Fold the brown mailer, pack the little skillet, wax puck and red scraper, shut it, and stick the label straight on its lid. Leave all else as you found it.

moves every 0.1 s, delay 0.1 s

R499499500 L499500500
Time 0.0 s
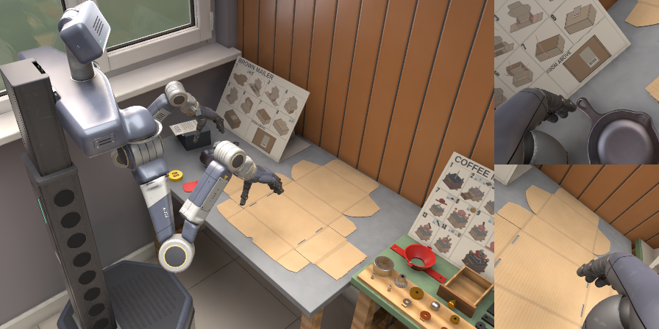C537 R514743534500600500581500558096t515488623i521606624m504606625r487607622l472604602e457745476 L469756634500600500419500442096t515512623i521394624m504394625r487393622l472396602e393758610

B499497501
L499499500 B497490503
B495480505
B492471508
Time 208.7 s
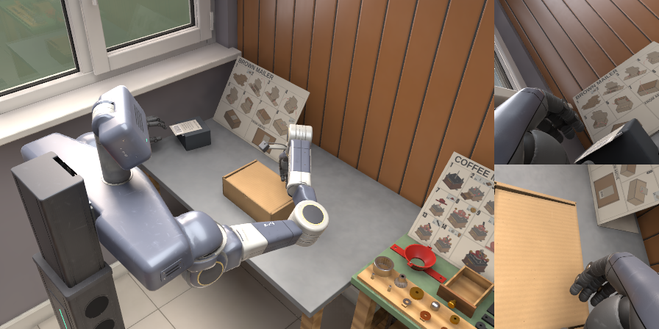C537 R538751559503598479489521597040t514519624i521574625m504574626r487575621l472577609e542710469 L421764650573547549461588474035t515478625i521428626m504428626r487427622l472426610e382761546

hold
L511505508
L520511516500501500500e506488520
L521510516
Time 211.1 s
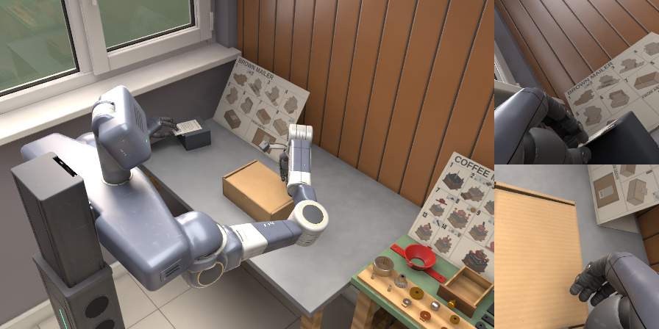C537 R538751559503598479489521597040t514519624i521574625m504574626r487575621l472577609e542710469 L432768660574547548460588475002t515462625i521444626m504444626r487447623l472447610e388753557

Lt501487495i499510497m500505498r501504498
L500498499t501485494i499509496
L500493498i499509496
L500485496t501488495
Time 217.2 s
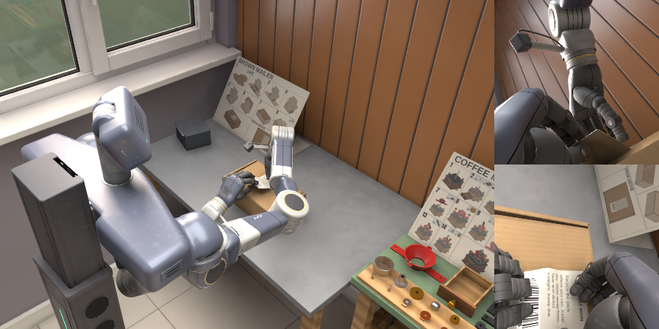C537 R526761575502598480489520597039t514519624i521573625m504573625r487575621l472577609e531713483 L511758566566531568478595478000t516459624i521448625m504447625r488451621l472451610e433754462

R500504498
R500504498i501502501m500503501 Lt501495498i499505498m500502499
Rm500503501 Lt500501500i500501500m500501500
Ri501503501 Lt500502500i500498500m500498500r500498500l500498500
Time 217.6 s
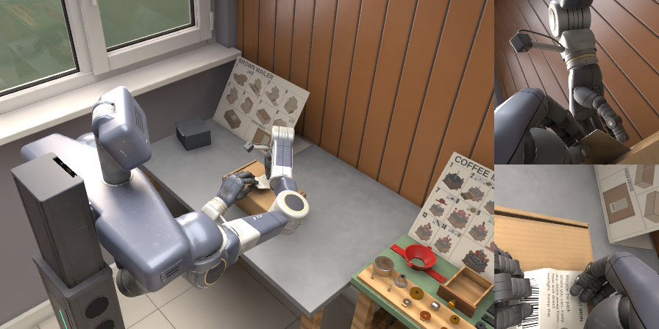C537 R526761575502598481489519597039t514519624i521573625m504573625r487575621l472577609e531714483 L511758566566531568478595478000t516459624i521448625m504447625r488451621l472451610e433754462

Rm500503501 Lt500503500i500497500m500497500r500497500l500497500
Ri500503501 Lt500503500i500496500m500495500r500495500l500495500
Rm500503501 Lt500508500i500491500m500493500r500491500l499490500
Ri500504501 Lt500509500r500490501l500489500
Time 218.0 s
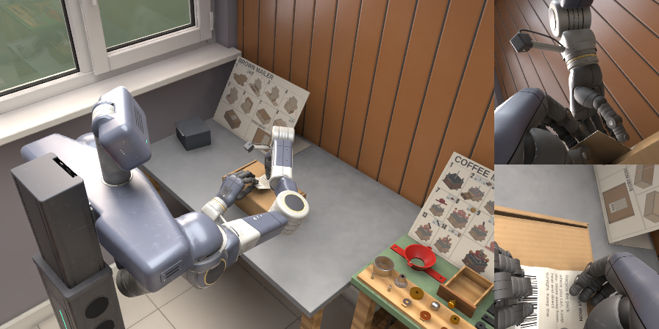C537 R526761575502598481489519598039t514519624i521573625m504574625r487575621l472577609e531714482 L511758566566531568478595478004t515462624i521445625m504443625r488447621l472446610e433754462

Rm500503501 Lt500509500l500493500
Ll501495500
Ri500505501 Lt500504500m500499500
Lt500502501
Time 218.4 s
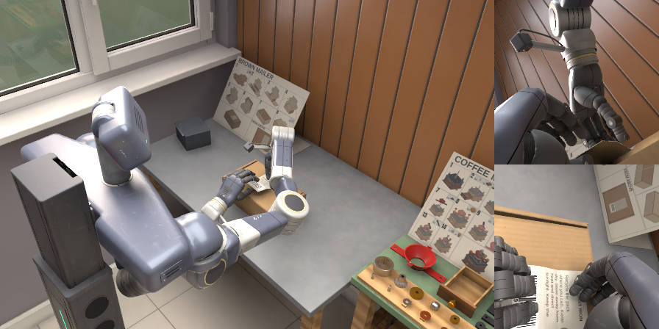C537 R526761575502598481489519598039t514519624i521573625m504574625r487575621l472577609e531714482 L511758566566531568478595478019t515472624i521438625m504438625r488438622l472436610e433754462

Rm500503501 Lt500500501
hold
Ri500505501m500503501 Lt500498500
Ri500506501 Lt499498500
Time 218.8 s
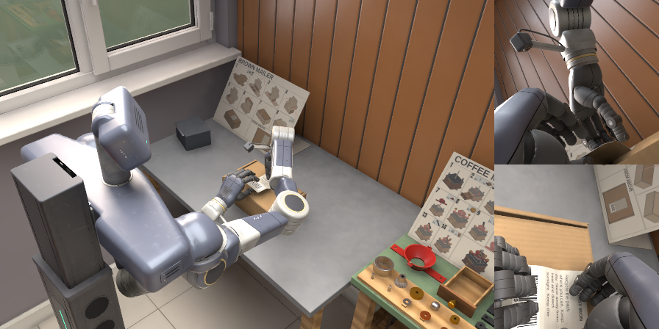C537 R526761575502598481489519597040t514519624i521573626m504574625r487575621l472577609e531714482 L511758566566531568478595478020t515472625i521438625m504438625r488438622l473435610e433754462

Lt499498500
L497500497t499498500
Ri500506500 L492499494
L491498494t500498500e497495493
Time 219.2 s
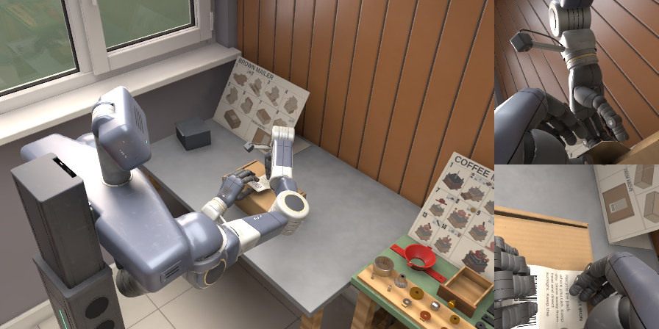C537 R526761575502598481489519597040t514519624i521573626m504574625r487575621l472577609e531714482 L510758565566531568478595478018t514471625i521438625m504438625r488438622l473435610e432754460

Ri500507500 L495499496e505492494
Le513489496
L494498497t501501500i500498500m500499500r500498500l500498500e508489494
L482494489499501500500e492490486
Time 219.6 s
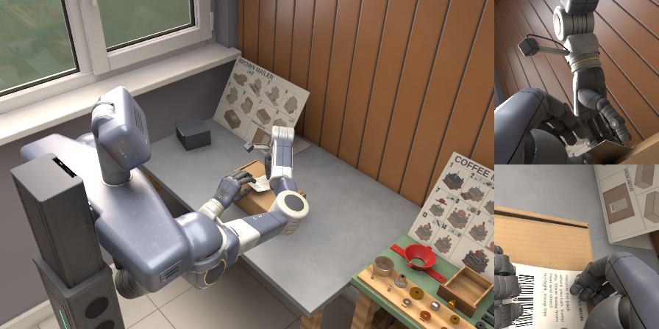C537 R526761575502598481489519597040t514519624i521574625m504574625r487575621l472577609e531714482 L508758563566531568478595478016t515469625i521438625m504438625r488438622l473435610e434749457

Rm500503501 L471491494498500502500t500507500i500493500m500493500r500493500l500493500e480498487
L465489514496499504500t500511500i500489500m500489500r500489500l500490500e476513501
R498502498 L465489530494499506500t500506499i500495500m500494500r500494500l500495499e477525514
R495496496i500505501e503495498 L466489534493499506500t500510499i500490500m500490500r500490500l500490499e475530524
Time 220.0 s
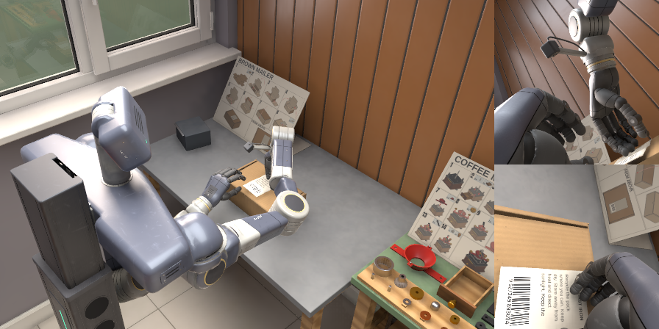C537 R526761574502598481489519597041t514519624i521575625m504575625r487575621l472577609e531714482 L495754565564537567474593474033t515477625i521429625m504429625r488428622l472426610e425754457

R490492491 L466487534494498505500t500504500i500497500m500497500r500497500l500496500e487525525
R482494484i500499500m500499500 L465485533494498505500t500511500i500489500m500490500r500490500l500489500e508515524
R479499480i500495500m500498499 L465486533493498505500t500504500i500497500m500497500r500496500l500497500e519513528
R486507486m500498499 L465488534493498506500t500510500i500490500m500489500r500489500l500491499e517516538
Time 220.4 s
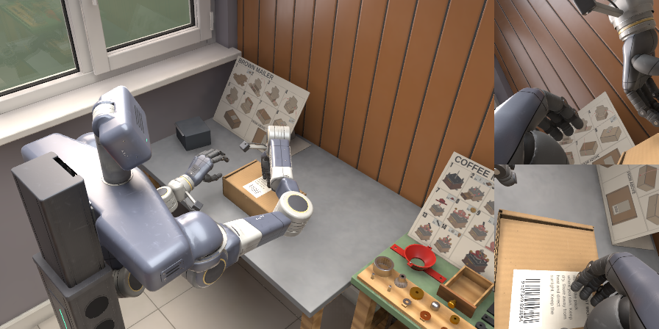C537 R521759570502598480489520597044t514519624i521579626m504576626r487575621l472577609e535714478 L480749581559549564467587464050t515486624i521420625m504421625r488420622l472417609e425763469

R494511494 L467490532493498506500t500516500i500484500m500484500r500484500l500489498e502521543
R497508499m500499500 L480495519t500521500i500479500m500477500r500479500l500484495
R497505497 L493499505t500518498i499485499m500482500l500488495
R494504492i501501500 L500500499500500500500i500491498r500491499l500492496
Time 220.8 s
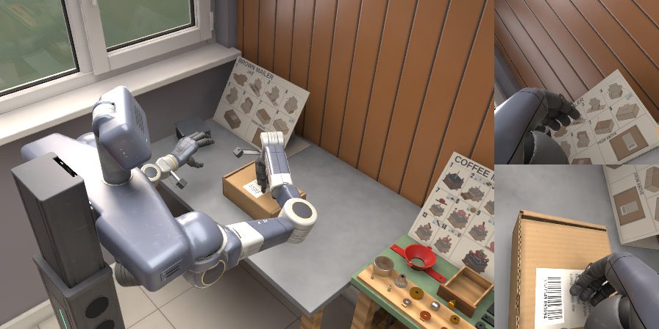C537 R518762568502598481489520598040t515519624i520573625m504574625r487575621l472577609e536715476 L469746592554557561462582457091t515506625i522399626m504400626r488400622l472403606e425768481

R490504488i501502500 Li500497499r500495499l499494497
R487504487 Lt500501500r500497500l500497498
R486504488i501502500
R487504488
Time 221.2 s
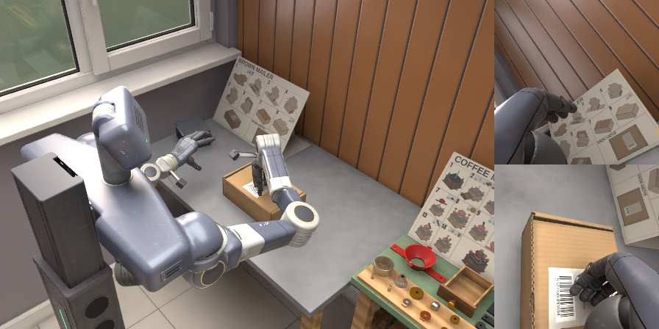C537 R514762563502598481489519598040t515519624i521573625m504574625r487575621l472577609e538717474 L469746592554558561462582457096t515512623i521395624m504394625r488393621l472396603e425768481

R490503490
R500503499
R510503508e497495506
R516502512i500503501m500502501
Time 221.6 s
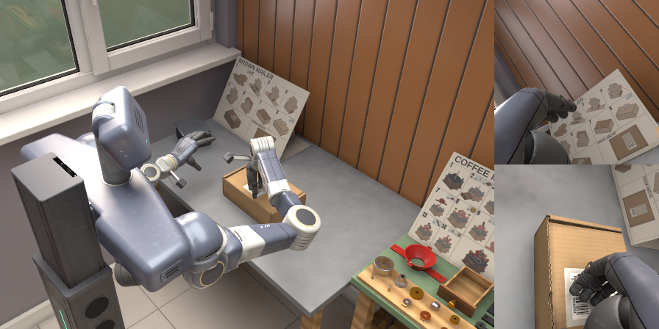C537 R512762562502598480489520597039t515519624i522572625m504573625r487575621l472577609e538716474 L469746591554558561462582457096t515512623i521394624m504394625r488393622l472396602e425768481

R517502513
R517502513m500503501
R517503513i499505501
R517503513i499506501m499504501
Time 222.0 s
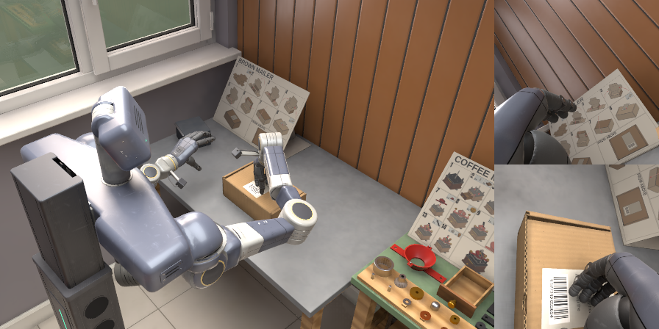C537 R519762568502598480489520597038t515519624i522572625m504573625r487575621l472577609e535715478 L469746591554558561462582457096t515512623i521394624m504394625r488393622l472396602e425768481

R517503513
R518503514i499507502m499505502
R517500511t500498500i499510501m500507502r500502500l500501500
R514486498
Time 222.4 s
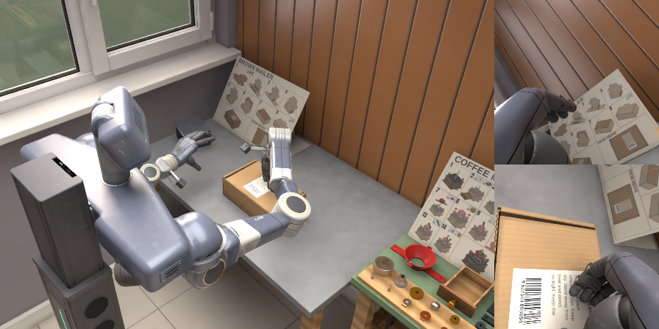C537 R525761574502598480489520597039t515519624i521573626m504574625r487575621l472577609e531713483 L469746591554558561462582457096t515512623i521394624m504394625r488393622l472396602e425768481

R512472484t501496500i500511500m500508501r500504500l500504500e514486487
R511467470t501490500i501509499m500510499r500510500l501508500
R512471459t500494500i501501500m500503499r500505500l501506500
R514475455t500489500i500506500m500507499r500511500l501507500
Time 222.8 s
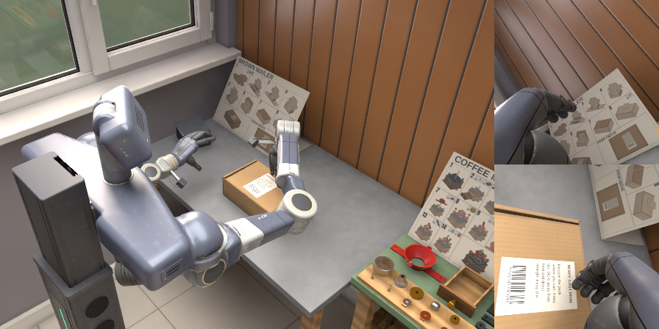C537 R531750565502598480489520597059t515512625i521586626m504585626r487583621l472584609e540709472 L469746592554558561462582457096t515512623i521394624m504394625r488393622l472396602e425768481

R514476455t500495500i500502500m500502500r500505500l500505500
R514476456t500488500i500510500m500511500r500512500l500508498e518494463
R512478460t500483499i500514499m500517500r500517500l500511495e514492468
R507487476t500484498i500513499m500516499r500513500
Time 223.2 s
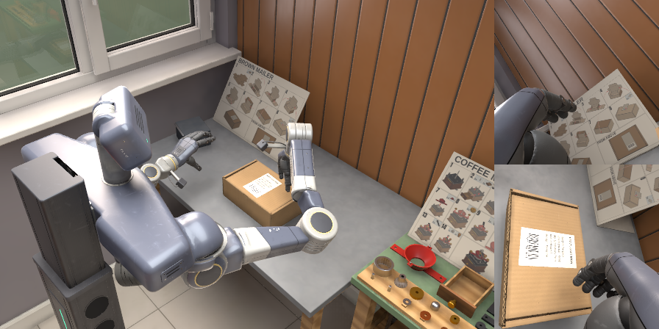C537 R538740546503598480489520597078t515501625i521594626m504593626r487594622l473593608e549707455 L469746592554558561462582457096t515512623i521394624m504394625r488393622l472396602e425768481

Ri500508499r500508500l500507496
Ri500504499r500504500l499506497
Rl499506497 L499500500
Rl499506497
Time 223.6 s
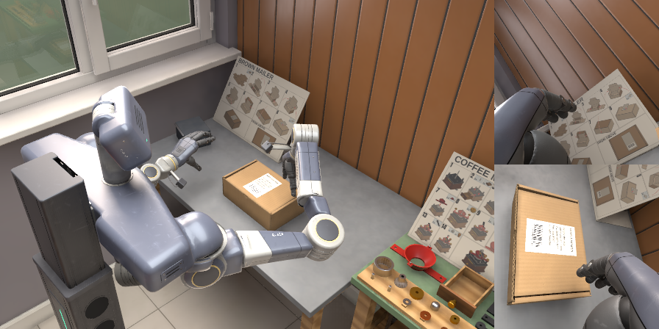C537 R539738542502598480489521597096t515488623i521605624m504606625r487607622l473599605e549707454 L469746592554558561462582457096t515512623i521394624m504394625r488393622l472396602e425768481

hold
hold
L499500499
hold
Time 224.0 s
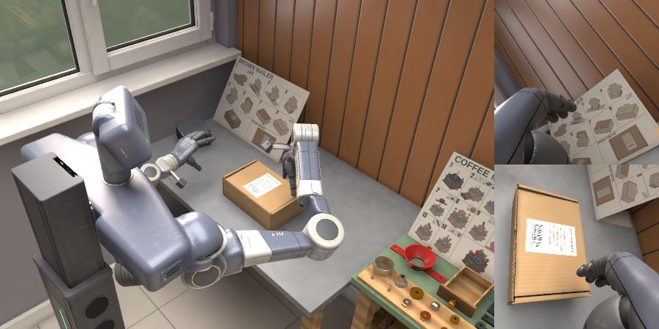C537 R539738542502598479489521597096t515488623i521605624m504606625r487607622l472604602e549707454 L469746591554558561462582457096t515512623i521394624m504394625r488393622l472396602e425768480

hold
L499499499
hold
hold
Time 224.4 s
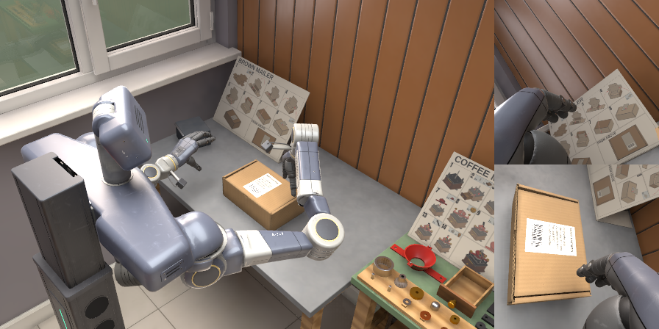C537 R539738542502598479489521597096t515488623i521605624m504606625r487607622l472604602e549707454 L469745591554558561462582457096t515512623i521394624m504394625r488393622l472396602e425768480

hold
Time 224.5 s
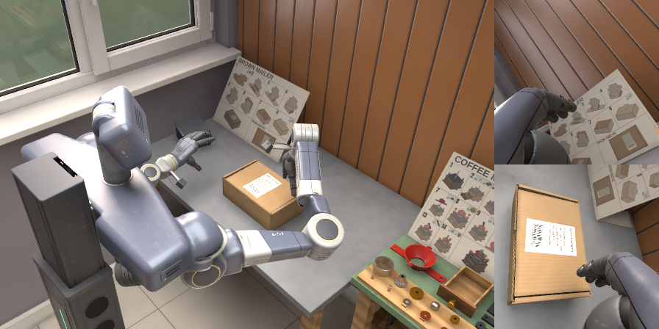C537 R539738542502598479489521597096t515488623i521605624m504606625r487607622l472604602e549707454 L469745591554558561462582457096t515512623i521394624m504394625r488393622l472396602e425768480

hold
hold
hold
hold
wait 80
done
